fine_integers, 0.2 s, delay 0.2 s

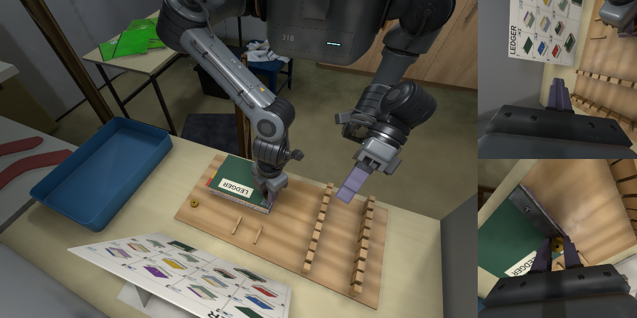R 457 15 73, 0 0 -100, 46 89 0, 25. L 506 196 261, 72 -25 -65, -67 0 -74, 0. Base. Camera 817 141 704, -55 -33 -77, -43 90 -7
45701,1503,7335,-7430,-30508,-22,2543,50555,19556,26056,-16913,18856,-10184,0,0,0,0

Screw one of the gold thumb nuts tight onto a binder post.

45769,1481,6903,-10315,-29648,-33,113,50557,19551,26061,-16914,18857,-10186,11,0,1,0
